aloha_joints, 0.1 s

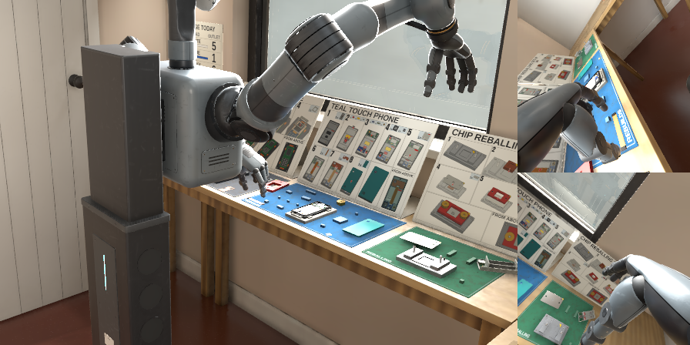R joints 51 133 -31 117 121 -61 18, 467 -421 437, 1 0 -100, 100 0 1, 96, tips 17 -13 122, 29 106 123, 6 107 125, -18 107 121. L joints 70 89 -111 138 35 -12 8, 413 145 42, 25 0 -97, -16 99 -5, 40, tips 17 -8 124, 27 -85 125, 6 -44 75, -13 -40 66. Torso joints 642. Base. Camera -720 -1128 667, 63 70 -32, 75 -66 3
[1.219, 1.553, -1.941, 2.403, 0.613, -0.214, 0.138, 0.42, 0.017, -0.008, 0.124, 0.027, -0.085, 0.125, 0.006, -0.044, 0.075, -0.013, -0.040, 0.066, 0.882, 2.316, -0.536, 2.048, 2.114, -1.073, 0.309, 1.00, 0.017, -0.013, 0.122, 0.029, 0.106, 0.123, 0.006, 0.107, 0.125, -0.018, 0.107, 0.121, 0.642, 0.000, 0.000, 0.000]

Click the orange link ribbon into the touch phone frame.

[1.529, 1.469, -2.170, 2.367, 1.065, -0.182, -0.097, 0.42, 0.017, -0.007, 0.124, 0.027, -0.085, 0.125, 0.006, -0.044, 0.075, -0.013, -0.040, 0.066, 0.882, 2.314, -0.535, 2.046, 2.115, -1.076, 0.308, 1.00, 0.017, -0.013, 0.122, 0.029, 0.106, 0.124, 0.006, 0.107, 0.125, -0.018, 0.107, 0.121, 0.641, 0.000, 0.000, 0.000]
